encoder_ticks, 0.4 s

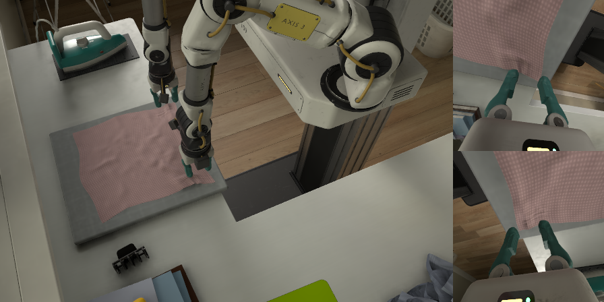R joints 1 57 -1 120 18 3 71, 356 -191 66, 0 0 -100, 100 -2 0, 33. L joints -25 58 -3 115 24 7 -91, 360 59 67, 0 0 -100, -100 1 0, 33. Torso joints 765. Camera 533 599 956, -24 -52 -82, -91 41 1
2062,2700,2036,3416,2256,2077,2856,33,1763,2712,2011,3352,2319,2132,1012,33,765

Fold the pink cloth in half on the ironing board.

2075,2723,2041,3406,2272,2061,2870,33,1761,2735,2012,3340,2343,2124,1042,33,765
